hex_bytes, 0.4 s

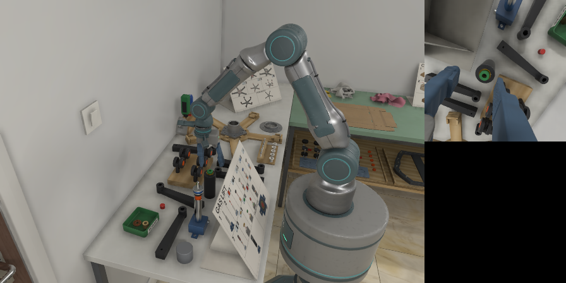R -27 738 1060, 0 100 0, -99 0 16, 66. Base. Camera 908, 1 52 86, 100 -1 0

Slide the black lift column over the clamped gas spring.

8058038F1800800800435800800800
